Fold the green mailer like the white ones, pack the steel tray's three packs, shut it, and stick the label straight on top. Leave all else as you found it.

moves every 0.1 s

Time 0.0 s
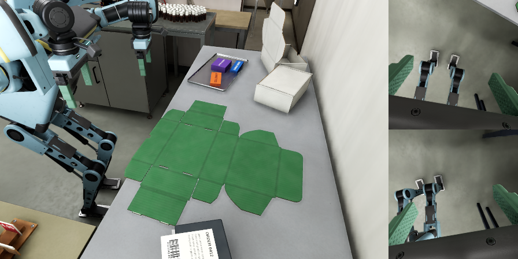C541 R427598400500600501497501400110e368557352 L457619485500600500497500400110e449574561

hold
R500498500 L500498500
R500492500e501496499 L500492500e502504498
R499485500e501490498 L500485500e503503497
R499479500500500499500e500483499 L500479500500500499500e501497497
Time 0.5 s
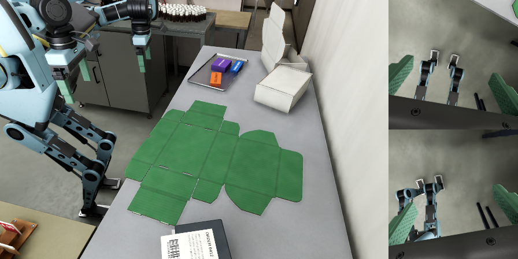C541 R427593400500600501497501400110e369555352 L457614485500600500497500400110e450574560

R500474500e499478501 L500474500e499491496
R500475500e499477502 L500474500e498488497
R499478500e499478501 L500478500e498487498
R499478500e498477501 L500478500e497485498
R500479500e497476501 L499479500e497485498
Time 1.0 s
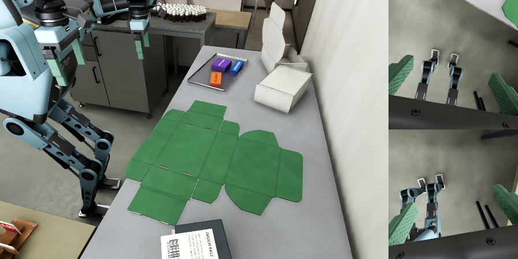C541 R426580400500600501497501400110e368543353 L457600485501600500497500400110e449567559

R500479500500500499500e497476502 L499478500500500499500e496484498
R500479500e497476502 L500479500e495484498
R500481500e497475502 L500481500e495484499
R500480500e497474502 L500481500e494485498
R500480500e497473503 L500480500e493485498
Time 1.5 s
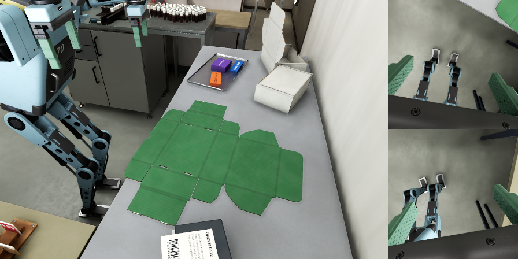C541 R426568400501600501497501400110e366529354 L456589485502600500497500400110e446559558

R501482500e497472503 L500483500500500501500e492487498
R501488500500500501500e498473503 L501490500e491491498
R502496500500500502500e501482502 L501497500500500501500e494500498
R502502500 L501503500e498507498
L501504500500500501500
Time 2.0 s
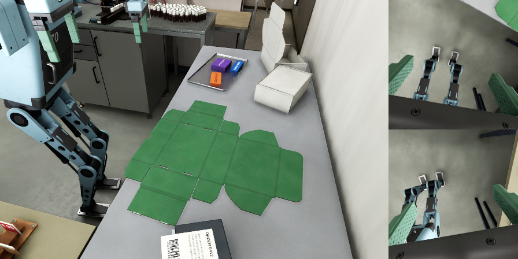C541 R427565400499600501497501400110e366518355 L457586485500600500497500400110e443556556

L500498500
hold
hold
B502498498
B508494491
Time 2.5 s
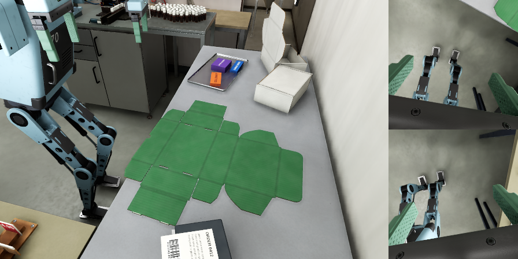C541 R427565400500600500497500400110e365518355 L457586484500600500497500400110e443557556

B515487482
B523480472
B530474464
B535469458
B538465454
